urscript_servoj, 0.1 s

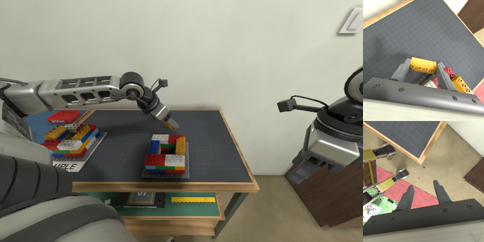R joints 122 29 -112 106 -65 78 -10, 401 -93 144, 0 0 -100, 98 -19 0, 48. L joints 113 87 -111 129 -103 61 28, 423 308 109, 52 -16 -84, -30 -95 0, 62. Torso joints 317. Base. Camera 113 48 405, 67 44 -59, 55 -84 0
servoj([2.1251, 0.5083, -1.9634, 1.8532, -1.1263, 1.3570, -0.1803]) # right
rq_move(143) # right
servoj([1.9770, 1.5109, -1.9385, 2.2449, -1.7917, 1.0660, 0.4877]) # left
rq_move(110) # left
set_torso([0.317])
set_base([0.000, 0.000, 0.0000])

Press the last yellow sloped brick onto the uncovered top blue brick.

servoj([2.1254, 0.5080, -1.9638, 1.8535, -1.1271, 1.3569, -0.1797]) # right
servoj([1.9912, 1.6977, -1.8760, 2.3149, -1.5286, 1.1155, -0.0025]) # left
rq_move(133) # left
set_base([0.000, 0.000, -0.0002])
